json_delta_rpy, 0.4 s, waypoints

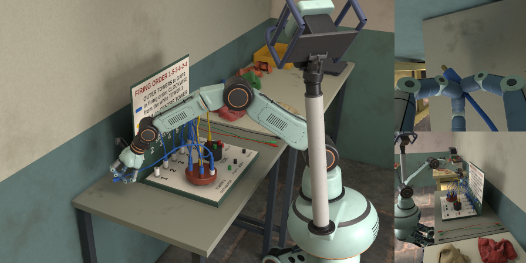R 642 306 91, 45 18 -87, -53 -73 -43, 2, tips 0 -6 127, 11 3 132, -10 3 132. Base. Camera -289 1432 1048, 41 -78 -47, -88 -47 0

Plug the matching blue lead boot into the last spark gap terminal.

{"arm": {"position": {"x": -30.7, "y": -27.6, "z": 30.0}, "rotation": {"roll": -23.4, "pitch": 6.7, "yaw": 14.6}, "grip": 0.00, "thumb": {"thumb_x": 0.0, "thumb_y": 4.5, "thumb_z": -2.1}, "index": {"index_x": -17.1, "index_y": -6.4, "index_z": -14.2}, "middle": {"middle_x": 16.8, "middle_y": -7.0, "middle_z": -13.5}}}
